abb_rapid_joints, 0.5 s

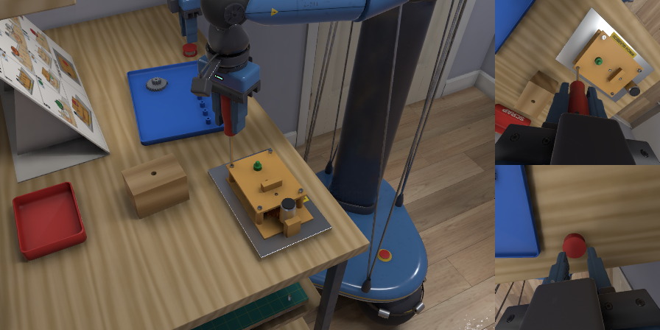R joints 101 -8 102 0 -94 -57, 20 -516 55, 0 0 -100, -69 -72 0, 30. L joints -50 39 57 0 -97 -146, 447 -230 175, 0 0 -100, 28 96 0, 27. Torso joints 841. Base. Camera 1045 14 723, -66 -23 -72, -34 94 0
T_ROB_R: MoveAbsJ [101.3,-7.9,102.3,0.0,-94.3,-57.4], vmax, fine, tool0;
T_ROB_R: g_MoveTo 30.0;
T_ROB_L: MoveAbsJ [-50.5,39.4,57.2,0.1,-96.7,-145.9], vmax, fine, tool0;
T_ROB_L: g_MoveTo 26.7;
Set_torso [841.0];
Set_base [0.0,0.0,0.0];

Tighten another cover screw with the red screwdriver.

T_ROB_L: MoveAbsJ [-50.5,38.7,60.7,0.1,-99.4,-118.3], vmax, fine, tool0;
T_ROB_L: g_MoveTo 0.3;
Set_base [0.0,-0.1,0.0];
